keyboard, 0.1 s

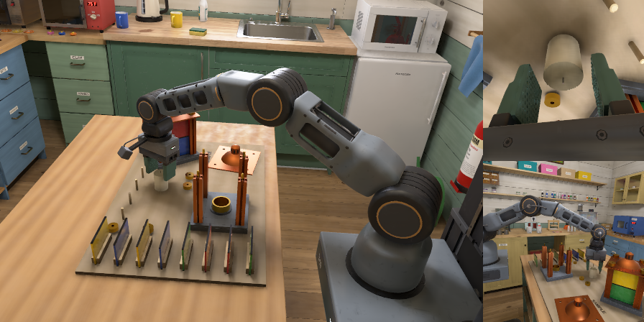R -190 583 899, 0 100 0, -85 0 53, 52. Base. Camera 649, 3 52 86, 100 -5 0

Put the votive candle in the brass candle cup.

> d1 f3
